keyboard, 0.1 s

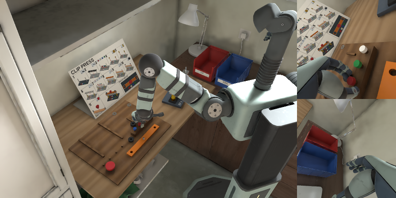R 671 773 1260, 0 100 0, -30 0 95, 81, tips 13 -10 103, 18 89 104, 3 90 105, -11 90 102. L -50 1039 913, 0 100 0, 46 0 -89, 28, tips 12 -19 104, 20 -59 106, 5 -59 105, -9 -34 55. Base. Camera 1091, 0 69 73, 100 0 0

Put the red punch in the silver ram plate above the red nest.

L> x3 thumb 0 -2 0 index 0 2 0 middle 0 3 0
